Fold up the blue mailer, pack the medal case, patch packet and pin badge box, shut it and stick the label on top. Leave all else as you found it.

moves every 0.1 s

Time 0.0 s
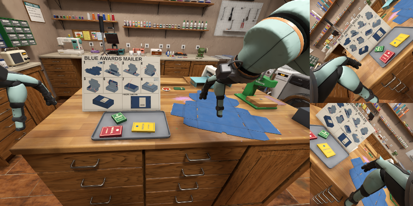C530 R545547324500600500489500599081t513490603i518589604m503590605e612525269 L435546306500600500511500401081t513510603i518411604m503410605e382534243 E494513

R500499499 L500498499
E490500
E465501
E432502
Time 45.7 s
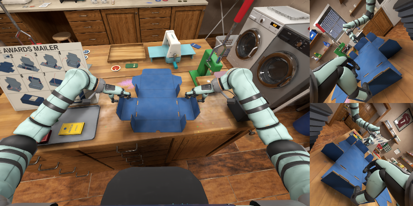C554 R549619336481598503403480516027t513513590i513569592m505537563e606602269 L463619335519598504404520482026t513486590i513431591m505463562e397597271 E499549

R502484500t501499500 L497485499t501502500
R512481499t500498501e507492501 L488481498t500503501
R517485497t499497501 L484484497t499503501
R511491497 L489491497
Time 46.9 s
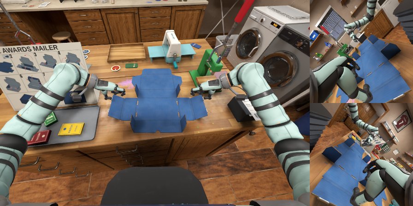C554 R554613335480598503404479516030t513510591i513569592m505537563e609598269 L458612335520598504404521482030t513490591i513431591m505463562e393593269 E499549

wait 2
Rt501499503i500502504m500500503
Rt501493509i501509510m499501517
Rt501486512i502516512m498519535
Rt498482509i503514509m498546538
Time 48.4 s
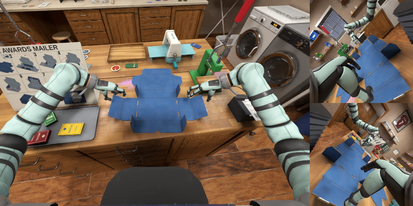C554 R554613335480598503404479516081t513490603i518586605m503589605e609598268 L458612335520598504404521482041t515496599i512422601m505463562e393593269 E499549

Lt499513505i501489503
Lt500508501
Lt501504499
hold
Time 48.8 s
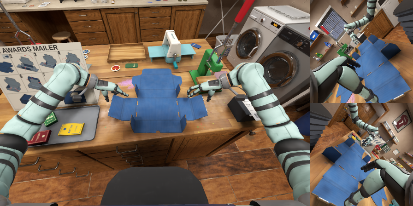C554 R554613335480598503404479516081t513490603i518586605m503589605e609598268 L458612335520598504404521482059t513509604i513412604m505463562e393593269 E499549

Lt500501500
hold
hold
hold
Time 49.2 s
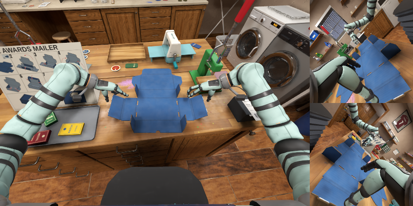C554 R554613335480598503404479516081t513490603i518586605m503589605e609598268 L458612335520598504404521482060t513511603i513412604m505463562e393593269 E499549

R477496495499500494500t500506501i500499500m500497500 L508496485503501503500t500497501i500502501
R454495491498500489500t500509501i500494500m500492500 L516493472507502506500t500492501i500508501
R446495491498500488500i500491500m500488500e478495528 L518493468508503507500t500487501i500512501e496503492
R445497493499499489500t500506500m500490500e472496530 L518493468507503507500t500488500i500512500e498502495
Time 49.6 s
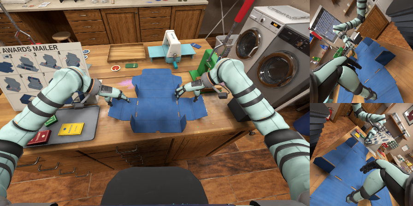C554 R536612332495600500401495516068t513498604i518577606m503580605e604596276 L464610324511598513402513487046t513501605i513422606m505463562e391593266 E499549

R447504498500497493500t500506500i500499499m500495500e467500527 L519493468507503507500t500489500i500511500e498500497
R450511502500496497500t500503500m500499500e462505521 L519493469507503507500t500488500i500511500e499499500
R452516505500495500500t500509501i500497500m500497500e459509516 L520497469506503506500t500486500i500512500e502501501
R454521506500495501500t500503500i500499500m500499500e459511510 L520502470506502505500t500488500i500511500e505506501
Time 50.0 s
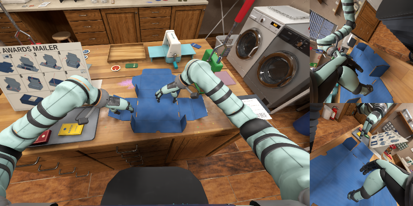C554 R514618334500600499400500510059t513504605i518576605m503576605e588598286 L472609311502597524400504491025t513487605i513436606m505463562e390593266 E499549

R461531504501497500500t499500500i500499500m500499500 L518513475504501504500t500490500i500512500e509514497
R470537503t500497500 L515522482t500491500i500506500e511519491
R484531501t500498500 L509525490t500497500i500506500e509520486
R495521499501500501500 L503524496t500496500
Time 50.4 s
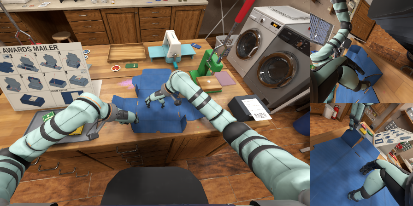C554 R503632335500600500400500508060t513503605i518576605m503575605e576603285 L477619305500597526400502492012t513478605i513445606m505463562e395600262 E499549

R500511499 L501515498t499499499i500504499
Lt500492498i501508498m500500499
Lt500499500i500501500m499500500
L500499501t500496499i500504499m500500499
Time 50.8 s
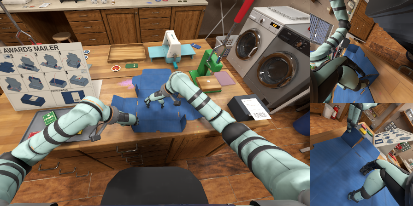C554 R502632336499600500400499508060t512502604i517575605m503575605e575604286 L477622305500597526400502492005t513474604i513450605m505463562e395603260 E499549

Rm501502501 Lt499501501i499496501m500500501
hold
Ri501501500 L500498501
Lt500501500
Rm500503501
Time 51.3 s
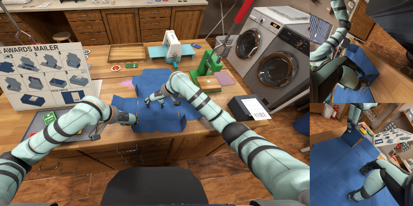C554 R502632336499600500400499508060t513502604i518575605m504575605e575604286 L477622305500597526400502492008t512475604i513447605m505463563e395603260 E499549

Rt501501500i500502500
hold
Rt500502500
Rm500503502 Lt501495500i501505500
hold
Rm500504502 Lt500495500i500506500
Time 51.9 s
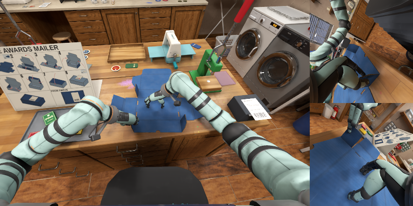C554 R502632336499600501400499508060t513503604i518576605m503575605e575604286 L477622305500597526400502492002t513471604i513451606m505463563e395603260 E499549

Lt500496500i501506500
Ri500499500 Lt500496500i501506500
Lt500496500i501505499
L501496505498500500500t500496500i500504499
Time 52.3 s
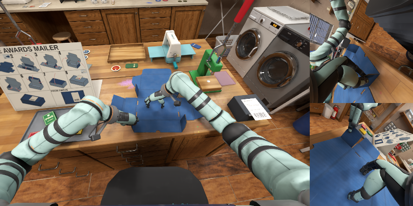C554 R502632336499600501400499508060t513503604i518576605m503575605e575604286 L477622306500597525400502492000t513469605i514455606m505463563e395603261 E499549

Rm500505502 L501492514494500500500t500495498i501507497m500500499
Rt501502501 L501490520492500500500t501489495i502512495m500500497
L501492524491500500500t501484493i503517493
L501496525491500500500i502515493m500500497
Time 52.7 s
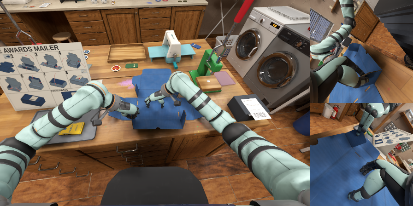C554 R502632336499600501400499508060t512503605i518576605m503575605e575604286 L478618314500599513400501492000t514468604i515458605m505463560e396597270 E499549

Rt501502500 L500498526491500500500m500500497
Rm501506501 L500503526491500500500i502514493e513496517
L500507526492500500500m500500497
Rt502502500 L500511525492500500500
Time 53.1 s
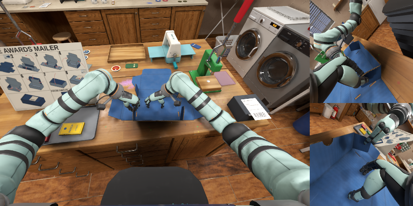C554 R502632336499600501400499508060t512503604i518576605m503576605e575604286 L478620324500600499400500492000t514468604i514458605m505463557e401594278 E499549

L500514522491500500500
L500512516493499500500i503513494m500500498
L500507507
hold
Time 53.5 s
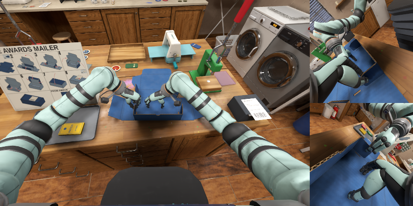C554 R502632336499600501400499508060t513503604i518576605m504575605e575604286 L478623329500600491400500492000t513468604i514458605m505463555e406593282 E499549

Lm500500498
hold
Rt501501501 Lt500492497i501507497m500500499
Rm500506501 Lt501500500i500501500m500500501
Lt500501500i500499500
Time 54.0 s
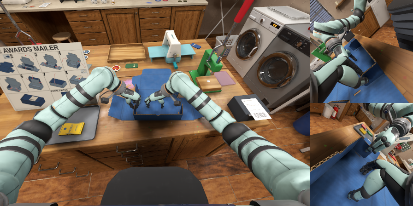C554 R502632336499600501400499508060t513503605i518576605m504575605e575604286 L478623329500600491400500492000t513469604i514457605m505463554e406593282 E499549

Rt501501500 Lt500501500i500498500
Lt500502500
Rt500501500i500498500m500501500 Lt500502500i500497500
Rt500506500i500495500m500498500 Lt499508500i498490500m500501502
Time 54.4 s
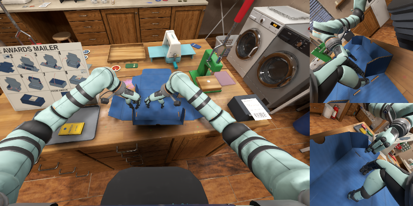C554 R502632336499600501400499508059t513503605i518575605m504575605e575604286 L478624329500600491400500491000t513471604i514455605m505463555e406594282 E499549

Rt500507500i500495500 Lt499506500m500502503
Rt500506500i500497500 Li499492500m500500506
Rt500505500i500498500 Lt500501500
Rt500504500i500499500m500500501 Lm500499504
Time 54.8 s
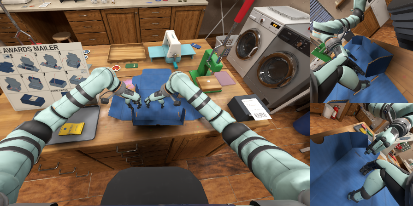C554 R502632336499600501400499508060t513502604i518575605m504574605e575604286 L478624329500600491400500491010t513477604i513446605m505464560e406594282 E499549

Rt500503500
L500498512m500500502
Ri500500501m500501501 L498497532
Rt500502501 L498496545
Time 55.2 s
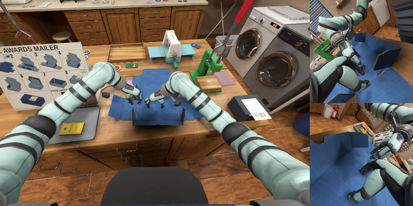C554 R502632336499600501400499508060t512502604i517575605m503574605e575604286 L477623338500600491400500492010t513477605i513445605m505464562e409592285 E499549

L498494549
L499495545
L499497536
Rt500505500i500498500m500499500 L500498530
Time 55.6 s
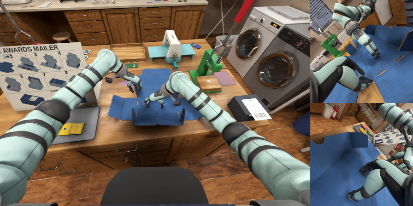C554 R502632336499600500400499508059t513503605i517575606m503575605e575604285 L477622356501600490400500492010t513477605i513445605m505464562e420585295 E499549

Rt500508500i500496500 L500499528
Rt500510500i500495500m500498500 L500499521
Rt500509500i500496500 L501499510
Rt500507500i500497500m500499500
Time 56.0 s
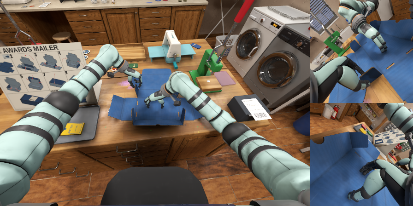C554 R502632336499600500400499508059t513503605i517575605m503575605e575604285 L477622363500600491400500492010t513477605i513445605m505464562e429579300 E499549

Rt500505500i500498500
Rt500504500
Rt500503500i500499500m500500501
hold
Rt500502500 L500500499
hold
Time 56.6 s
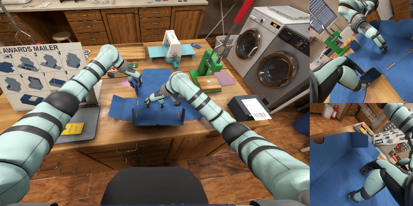C554 R502632336499600500400499508060t512502604i517575605m503575605e575604285 L477622363500600491400499492010t513477605i513445605m505464562e428580300 E499549

Ri501500500
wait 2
Lt500495500i500504500
hold
Lt500495500
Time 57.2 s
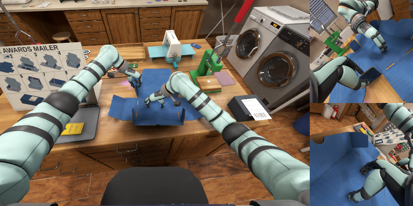C554 R502632336499600501400499508060t513502604i518575605m503575605e575604285 L477622363500600491400499492005t513473605i513448605m505464562e428580300 E499549

Lt500495500i501504500
Lt500495500i501504500
Lt500495500
Lt500495500i500504500
